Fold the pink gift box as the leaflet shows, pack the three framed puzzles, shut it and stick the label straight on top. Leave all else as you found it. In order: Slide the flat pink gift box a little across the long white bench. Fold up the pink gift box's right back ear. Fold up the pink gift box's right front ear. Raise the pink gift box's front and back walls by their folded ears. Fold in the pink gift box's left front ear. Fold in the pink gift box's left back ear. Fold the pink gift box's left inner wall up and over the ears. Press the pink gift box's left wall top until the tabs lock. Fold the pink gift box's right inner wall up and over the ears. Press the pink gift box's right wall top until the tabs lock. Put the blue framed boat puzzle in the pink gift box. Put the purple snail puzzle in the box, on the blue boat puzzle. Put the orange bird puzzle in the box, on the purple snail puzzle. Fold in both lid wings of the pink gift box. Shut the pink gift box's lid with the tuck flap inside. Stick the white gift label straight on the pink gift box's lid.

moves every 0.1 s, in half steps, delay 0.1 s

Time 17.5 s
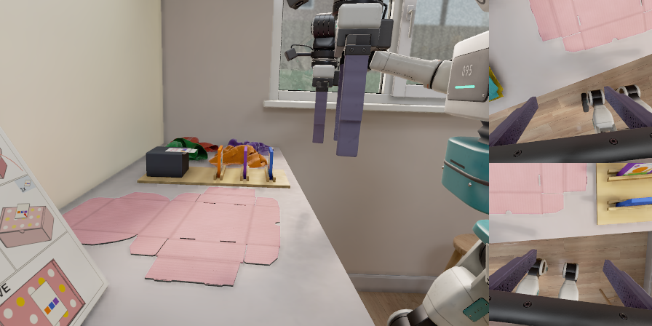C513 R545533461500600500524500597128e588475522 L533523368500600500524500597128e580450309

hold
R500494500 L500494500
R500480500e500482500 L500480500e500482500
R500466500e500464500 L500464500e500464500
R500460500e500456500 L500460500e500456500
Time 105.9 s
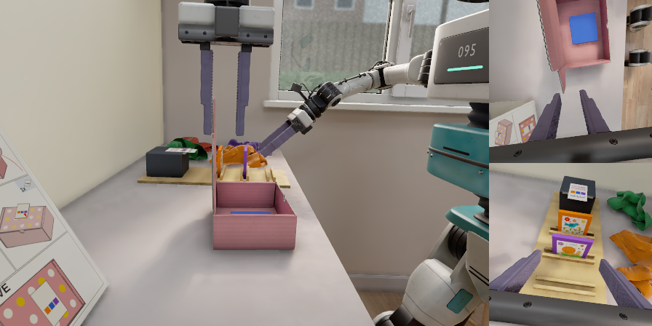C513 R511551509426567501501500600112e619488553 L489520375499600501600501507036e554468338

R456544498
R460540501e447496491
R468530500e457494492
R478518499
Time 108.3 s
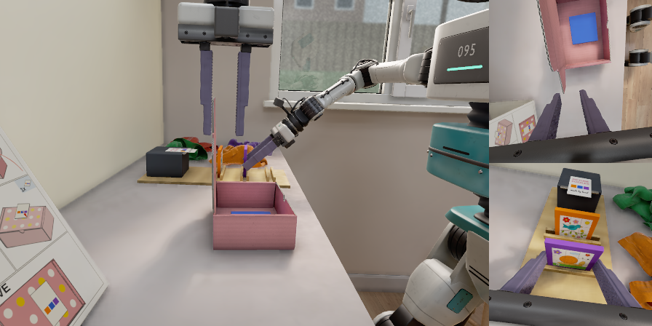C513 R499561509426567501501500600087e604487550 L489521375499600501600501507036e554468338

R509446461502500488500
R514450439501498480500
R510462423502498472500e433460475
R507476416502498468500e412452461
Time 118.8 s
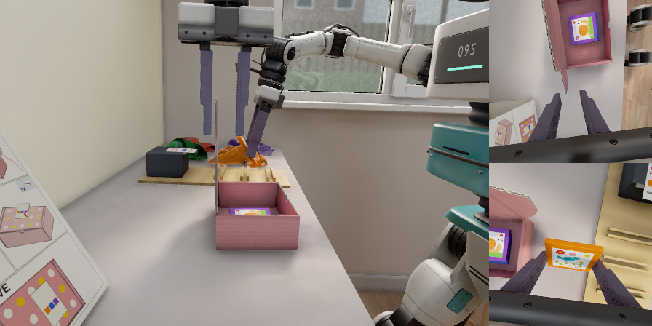C513 R502544465478598501496499600087e565464520 L489520375499600501600501507036e554468338

R513504397499498476500e448508405
R509506396501498478500e456508400
R507508396501498480500
R507510398501498480500
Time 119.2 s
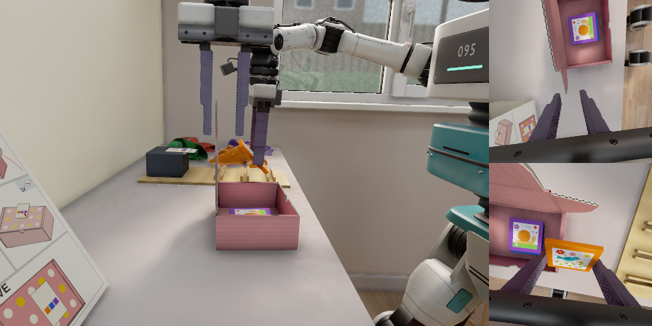C513 R505545443498600501494499600087e554465499 L489520375499600501600501507036e554468338

R506518404500500484500
R505524412499500490500
R504524436
R503520460
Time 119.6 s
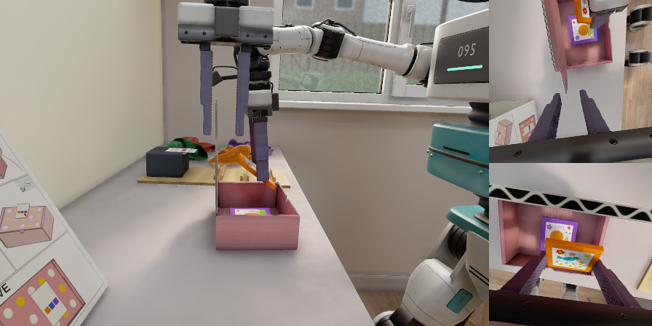C513 R507548424510599501493499600087e548472477 L489521375499600501600501507036e554468338

R500512482
hold
hold
hold
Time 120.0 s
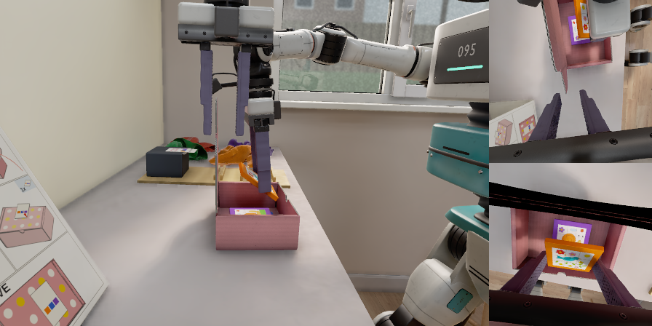C513 R507551416511599501493500600087e548474472 L489521375499600501600501507036e554468338

hold
R496510498500500500508e501498492
R495524495
R493542493
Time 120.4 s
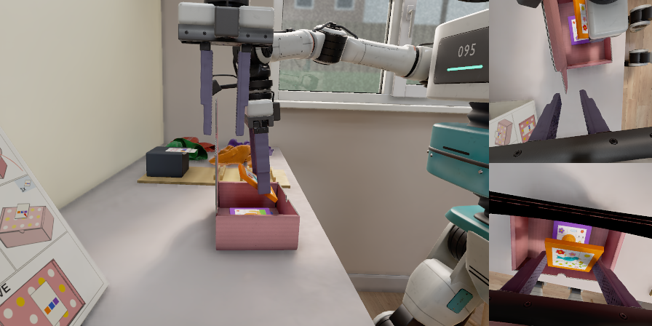C513 R507553416511599501493500600087e548474472 L489521375499600501600501507036e554468338

R493554493
R492552497
R494544499
R496534499
